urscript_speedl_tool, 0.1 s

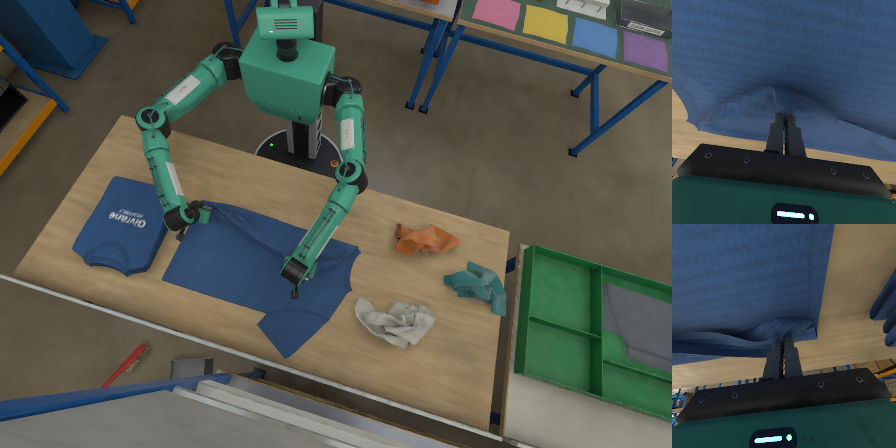R -416 1279 563, 15 83 54, -96 -1 28, 3. L -28 1263 346, 11 92 38, -96 0 28, 4. Base. Camera 2123, 7 93 37, 100 -8 0

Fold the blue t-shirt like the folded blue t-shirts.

speedl(in_tool([-0.064, 0.000, -0.036, 0.00, 0.00, 0.00]), a=5) # right
rq_move(253) # right
speedl(in_tool([-0.134, 0.003, -0.096, 0.00, 0.00, 0.00]), a=5) # left
rq_move(255) # left
set_base([0.000, 0.000, 0.00])
